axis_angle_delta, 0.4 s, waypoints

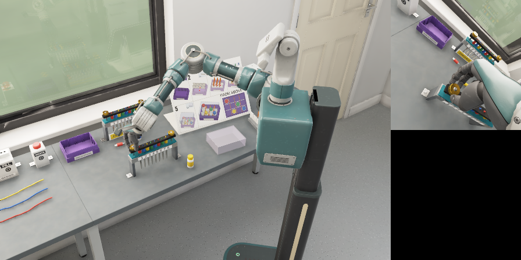R 603 -47 150, 0 0 -100, 70 -72 0, 17, tips 9 30 123, 25 61 125, 3 62 125, -10 41 58, -22 40 53. Base. Camera 158 1112 1163, 13 -79 -61, -99 -16 1

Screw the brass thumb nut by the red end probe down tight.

position: 0.0 -0.1 0.0; rotation: -0.04 0.02 -1.00 8.6; gripper: 0.2; thumb: 1.4 3.7 -1.7; index: -0.4 -1.8 -0.7; middle: 0.2 -1.8 -0.9; ring: 0.0 0.1 -0.2; little: 0.0 0.1 -0.2
base: 0.0 0.0 0.0
